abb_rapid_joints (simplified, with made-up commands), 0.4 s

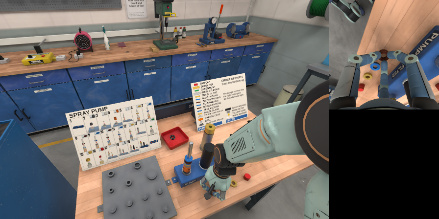R joints -3 16 129 -1 23 -18, 342 19 19, 1 0 -100, 93 37 1, 17, tips 0 -17 145, 15 8 145, -14 8 145. Torso joints 200. Base. Camera 63 213 669, 78 2 -62, 3 -100 0
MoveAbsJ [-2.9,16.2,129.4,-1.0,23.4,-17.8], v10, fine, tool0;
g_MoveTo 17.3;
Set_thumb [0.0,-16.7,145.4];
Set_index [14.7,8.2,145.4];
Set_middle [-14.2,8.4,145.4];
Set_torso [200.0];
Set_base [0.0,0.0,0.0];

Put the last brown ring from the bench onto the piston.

MoveAbsJ [-3.8,6.3,126.7,-0.9,35.9,-19.9], v200, fine, tool0;
g_MoveTo 2.6;
Set_thumb [0.0,-8.7,141.4];
Set_index [3.7,2.2,139.3];
Set_middle [-3.3,2.4,139.2];
Set_base [0.0,-0.2,0.0];
